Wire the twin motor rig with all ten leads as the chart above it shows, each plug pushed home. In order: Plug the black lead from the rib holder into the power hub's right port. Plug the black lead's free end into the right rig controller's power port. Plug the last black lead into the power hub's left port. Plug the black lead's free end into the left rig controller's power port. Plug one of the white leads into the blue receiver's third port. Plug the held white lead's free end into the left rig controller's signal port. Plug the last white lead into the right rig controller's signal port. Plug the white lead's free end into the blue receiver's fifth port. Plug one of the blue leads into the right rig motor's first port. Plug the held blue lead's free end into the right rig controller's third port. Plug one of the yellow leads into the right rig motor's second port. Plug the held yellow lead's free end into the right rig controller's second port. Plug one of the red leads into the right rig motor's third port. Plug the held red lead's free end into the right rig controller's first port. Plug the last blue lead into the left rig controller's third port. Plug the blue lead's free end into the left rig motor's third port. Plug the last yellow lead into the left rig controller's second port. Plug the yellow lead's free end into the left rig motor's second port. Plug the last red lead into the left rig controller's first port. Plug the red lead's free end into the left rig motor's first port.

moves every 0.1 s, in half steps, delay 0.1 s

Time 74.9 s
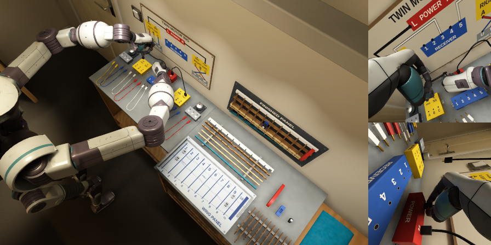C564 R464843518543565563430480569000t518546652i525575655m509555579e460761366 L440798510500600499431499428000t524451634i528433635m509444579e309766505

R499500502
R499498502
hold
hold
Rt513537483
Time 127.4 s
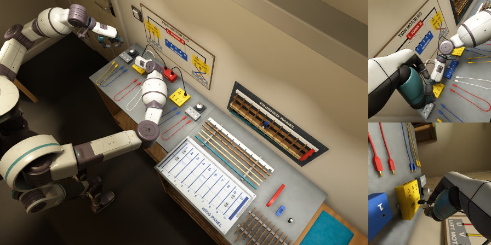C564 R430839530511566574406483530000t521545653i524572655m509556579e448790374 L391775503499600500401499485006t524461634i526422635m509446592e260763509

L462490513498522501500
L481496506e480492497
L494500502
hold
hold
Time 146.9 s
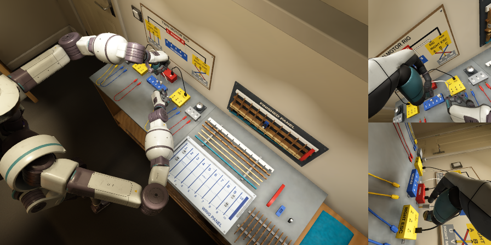C564 R469831454550565557441476578013t521534653i523583655m508554593e464778292 L466775458499600500431499428000t524450634i528435636m509444579e349756487

R500500500
Rt500501500i500499500
Rt500505500i500496500
R500498500
Rt500504500i500496500
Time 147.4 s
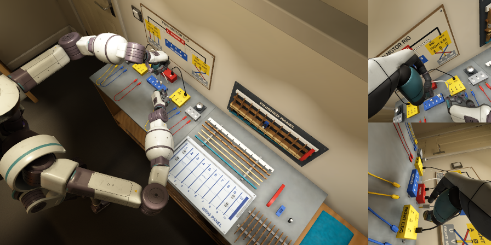C564 R469831454550565557442476578010t521537653i523581655m508554593e464778292 L466775458499600500431499428000t524450634i528435636m509444579e349756487

Rt500504500i500496500
Rt500504500i501496500
Rt500504500i501496500
Rt500504500i501496500
Rt500504500i500496500
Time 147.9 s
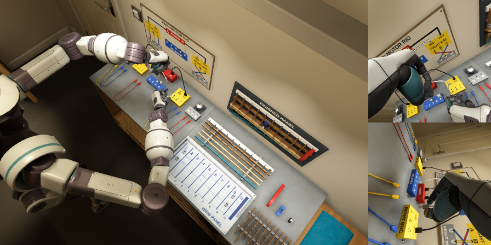C564 R469831454550565557442476578001t522543653i524575655m508554593e464778292 L466775458499600500431499428000t524450634i528435636m509444579e349756487

Rt500499500i499500500
Rt500503499i500497499m500500499
Rt500507497i501493497m501500496
Rt501511497i502490497
Rm500500496
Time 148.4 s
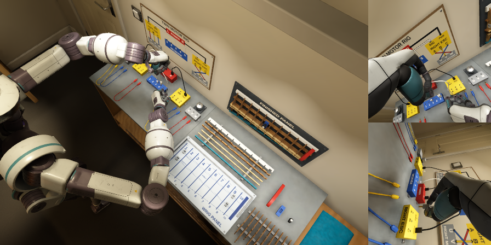C564 R469831454550565557442476578000t521544653i524573654m509554590e464778292 L466775458499600500431499428000t524450634i528435636m509444579e349756487

Rm500500496
Rm500500496
Rm500500496
Rm500500496
hold
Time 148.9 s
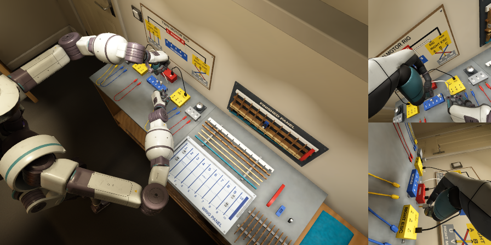C564 R469831454550565557442476578000t521545653i525573655m509554584e464778292 L466775458499600500431499428000t524450634i528435636m509444579e349756487

Rm500500496
hold
hold
R510502514500504500500m500502498 L500512508
R521504529498510499500 L500526521
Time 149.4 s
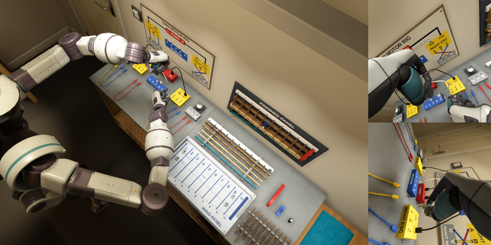C564 R469831454550565557442476578000t521545653i525573655m509554580e464779293 L466775458499600500431499428000t524450634i528435636m509444579e348756487

R533508548498518499500 L502542533
R544508562498524499500 L501552544
R552514570498528499500 L501566552
R554514569498528499500 L500572556
R545522553498520499500 L500568550498500499500e474530512
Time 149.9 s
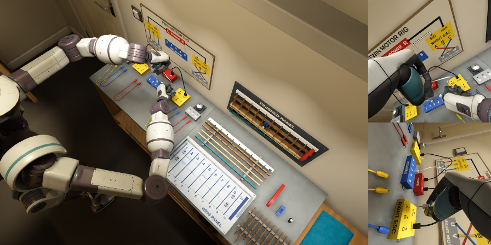C564 R481834469560566545457479588000t521545653i525573655m509556578e462792311 L466788469499600500431499428000t524450634i528435636m509444579e343765489

R537526533499510498500 L500556542
R530526516501504498500 L501538531
R521526506 L501528518
R511516503 L501514510
hold
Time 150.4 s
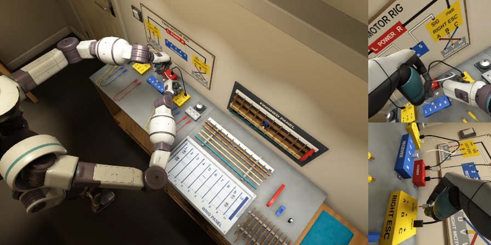C564 R489840475564566540464480591000t521545653i525573655m509556578e460796317 L466800477499600499431498428000t524450634i528435636m509444579e339769491

hold
hold
hold
hold
R499504498
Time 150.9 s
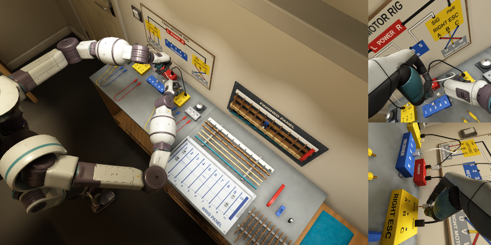C564 R489840475564566540464479591000t521545653i525573655m509556578e460797317 L466801477500600499431499428000t524450634i528435636m509444579e339769491

R499506498
R499508498
R499506498
R499510498
R500512500
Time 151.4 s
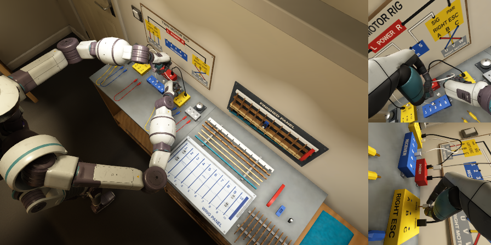C564 R489842475564566540463479591000t521545653i525573655m509556578e459798317 L466801477500600499431499428000t524450634i528435636m509444579e339769491

R500510500
hold
hold
R502504499t503518493i502482493m500499502
Rt505531486i505469486
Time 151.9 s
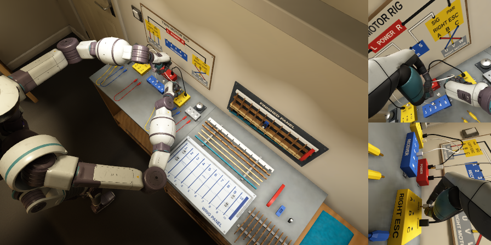C564 R489843475564566541463479591000t521545653i525573655m509556578e459798317 L466801477500600499431499428000t524450634i528435636m509444579e339769491

R502506499t506537482i507463481
Rt506537482m500500499
R502506499i507462480
R502508499
R503512497
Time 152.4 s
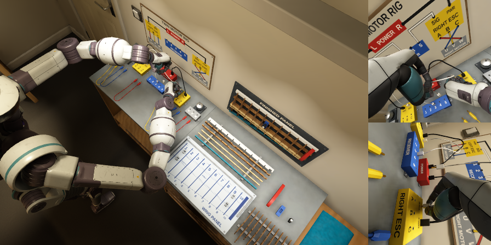C564 R489844475564566541464479591000t521547652i524572654m509555579e459799317 L466801478500600499431499428000t524450634i528435636m509444579e339769491

R503514497
R503518497
R503522497
R505522494
R507518494
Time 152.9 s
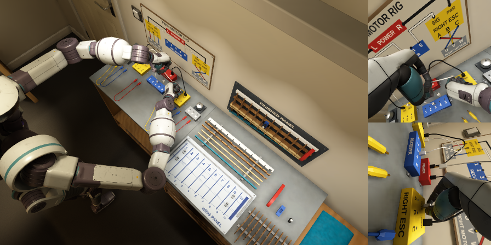C564 R489846475564565541463479591000t520548652i524573654m509555579e458800317 L466801477500600499431499428000t524450634i528435636m509444579e339769491

R507518494t509534484i508462481
R507518494
R505518496
R504516499
R502508501
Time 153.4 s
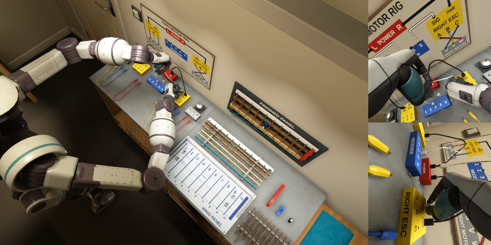C564 R489847475564565541463479591000t519549651i524574655m509555579e458801317 L466800477500600499431499428000t524450634i528435636m509444579e339769491

R502502501
R502502501i508461480
R502502501
hold
hold
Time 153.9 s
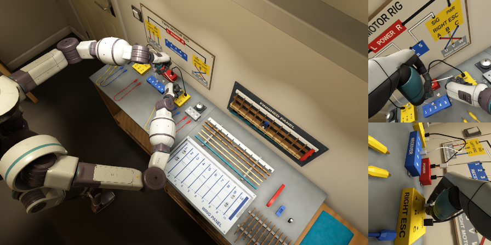C564 R489847475564566540464479591000t520549652i524573655m509555579e458800317 L466800477500600499431499428000t524450634i528435636m509444579e339769491

Rt508526489i506470486
Rt503509497i502489497
Rt500499500i500501500
hold
Ri500501500
Rt501500500
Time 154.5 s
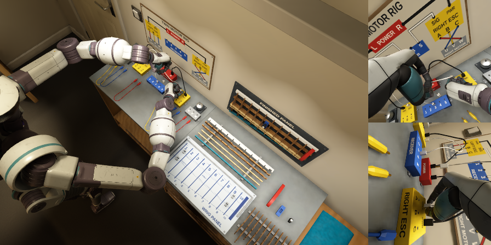C564 R489847475564566540464480591000t519546652i524576655m509555579e458800317 L466801477500600499431499428000t524450634i528435636m509444579e339769491

Rt501497500i500502500
Rt501490500i499506499m500500502
Rt502486501i499509499m500500505
Rt501491501i499506500m500499505
Ri499501500m500499509
Rt502497501m500499509
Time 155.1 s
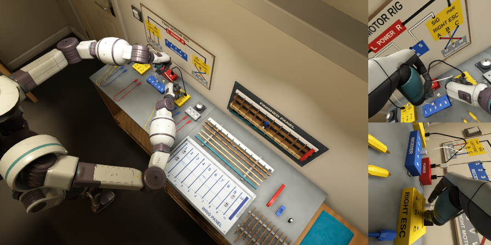C564 R489847475564566540463479591013t520536652i523584655m509555584e458800317 L466800478500600499431499428000t524450634i528435636m509444579e339769491

R498500499i500498500
R488490495t502497501e505494494
R476480488t502497501m500501502
R465468481500492500500t501499500
R460462477500480500500t500501500
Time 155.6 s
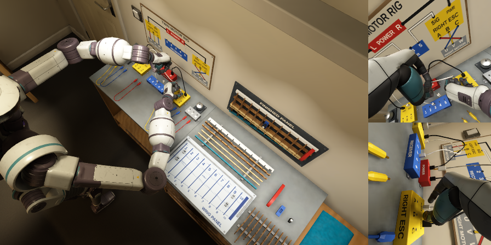C564 R486844473563566541463480591015t522533653i523582655m509554592e459798314 L466801478499600499431499428000t524450634i528435636m509444579e339769491

R464466477501470502500
R473476479501466504500t499501500
R485484484501472504500e529410485
R494490487501480504500
R491494492501484502500
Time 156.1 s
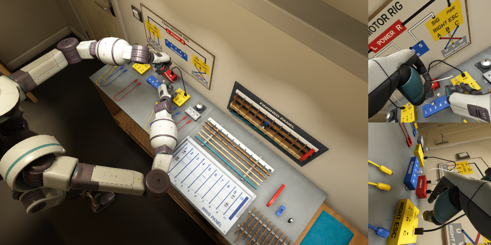C564 R478837469551566555442478579014t521534653i523582655m509555593e467778308 L466800477500600499431499428000t524450634i528435636m509444579e339769491

R488492495499484502500
R492492494499486502500
R494492495501488502500
R487498498501486502500
R492492494501488502500e508378556
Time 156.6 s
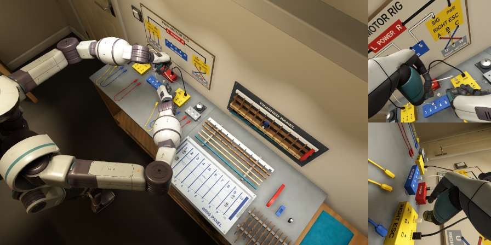C564 R475835467543565562433477571014t521534653i523582655m509555593e471753315 L466801477499600499431499428000t524450634i528435636m509444579e339769491

R503490489498490501500
R503492489498490501500
R497494490498488501500
R491494490498482501500
R483486491501474502500e491440540
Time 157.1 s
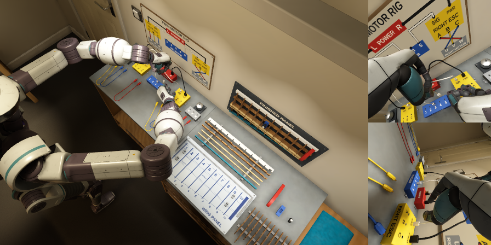C564 R474833465536565567426476563014t521534653i523582655m509555593e471732324 L466801477500600499431499428000t524450634i528435636m509444579e339769491

R470480498501468502500e491454534
R455482511499470502500e495480531
R447484533499478502500e498502528
R444490556e502530527
R461500564e503544524
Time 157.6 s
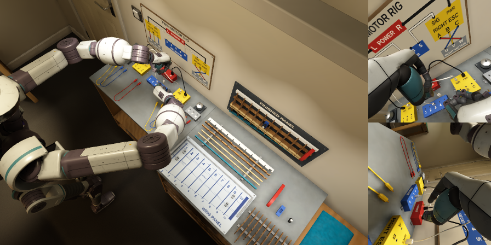C564 R463828469518565573414475544014t521534653i523582655m509555593e470729332 L466801477500600499431499428000t524450634i528435636m509444579e339769491

R490506557e501542531
R511512545e499532532
R516514533e498524528
R510512520
R505502511
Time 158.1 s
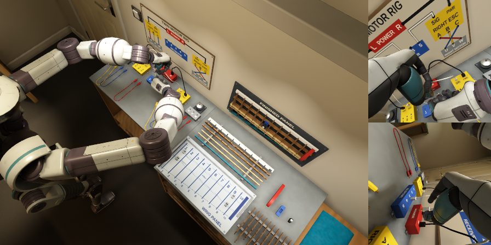C564 R462831481518566573414475544014t521534653i523582655m509555593e469736340 L466801478499600499431499428000t524450634i528435636m509444579e339769491

hold
hold
hold
hold
R501500502t500501500i500499500
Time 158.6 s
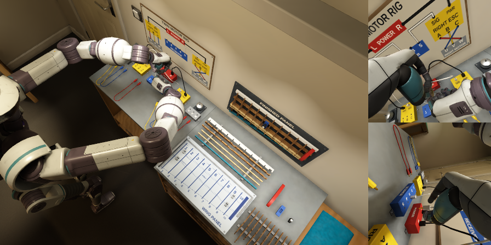C564 R462831482518565573414475544014t521534653i523582655m509555593e469736340 L466801477500600499431499428000t524450634i528435636m509444579e339769491

R501498504t500505500i500496500
R501498504
Rt500505500i501496500
Rt500504500i501496500
Rt500504500i501496500
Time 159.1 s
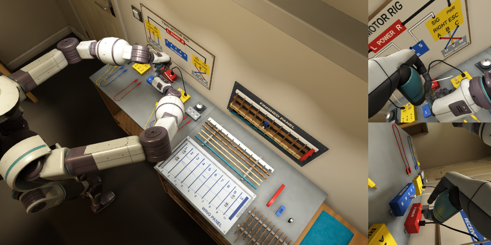C564 R463830483518565573414475544007t522539653i524578655m509555593e469736340 L466801478500600499431499428000t524450634i528435636m509444579e339769491

Rt500504500i500496500
Rt500504500i500496500
Rt500504500i500496500
Rt500501500i500499500
Rt500505498i501495498m500500498
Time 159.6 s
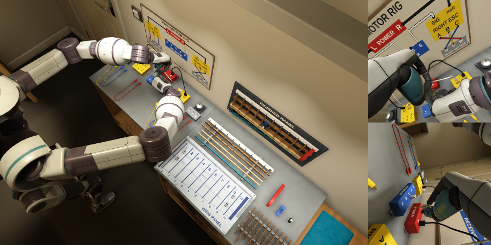C564 R463830483518565573414475544000t522543654i524573655m509555593e469736340 L466801477500600499431499428000t524450634i528435636m509444579e339769491

Rt501509497i502492497m500499496
Rt501510497i502490497
Rt501510497m500500496 Lt502492494i502507494m500501503
Rm500500496 Lt501503498i500496498m500500507
Rm500500496 Lt500510500i498489500m500501512
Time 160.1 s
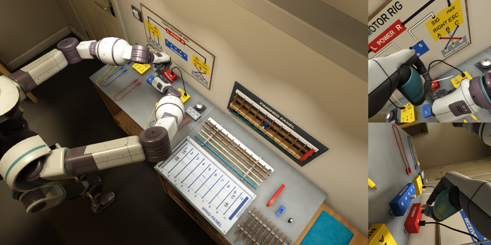C564 R463830483518565573414475544000t522544653i525572655m509554588e469736340 L466801477500600499431499428000t524450633i528434635m509445581e339769491

Rm500500496 Lt500512500i498488501m500501510
Lt500509501m500500507
Rm500500496
hold
Rm500500496
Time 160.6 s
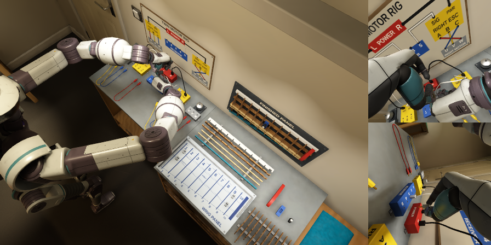C564 R463830483518565573414475544000t522545653i525572655m509554582e469736340 L466801477500600499431499428007t524461633i526422636m509445593e339769491

hold
Rm500501498 L500496500
L497484503
R500502500500502500500 L493466504
R493504496497510497500 L487448504500504500500
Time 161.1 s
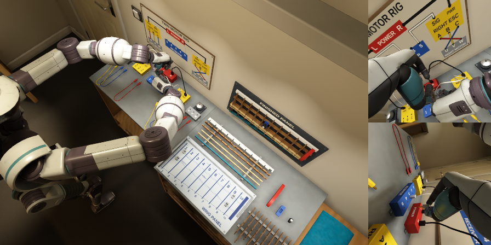C564 R463830483518565573414475544000t522545653i525572655m509555579e469737340 L466798478500600499431499428007t524462633i526422636m509445593e339768491

R483508493496520495500 L477440501500508500500e484468517
R478512488496528493500 L458444494500520500500
R478518488495532491500 L442456486501530502500
R488524495498528492500 L434466482500536500500
R501532504498520494500 L434472482498538501500
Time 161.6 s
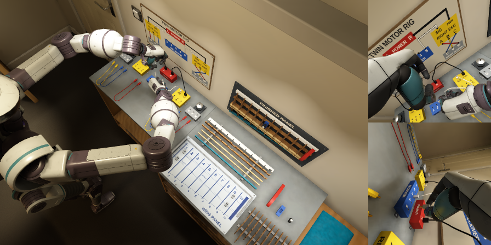C564 R459834480537567565424481562000t522545653i525572655m509555579e471753328 L456785476500600500420499441007t524462633i526422636m509445593e328763498

R512534511499512496500 L434478482499538502500
R513526515 L434478482499536502500e440498524
R507516508 L434478480498536501500e438496525
L434476480498538501500
L434478480497538503500
